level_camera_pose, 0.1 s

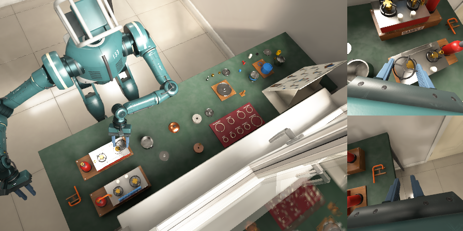R -558 1166 76, 30 82 -50, -86 1 -50, 29. L -169 1200 335, -1 82 -57, -100 1 2, 58. Base. Camera 1299, 9 92 39, 100 -9 0
R361791269530582450414501450029 L458800334499582443400501502058 B500500500

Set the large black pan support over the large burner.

L453806331495582443400500509054
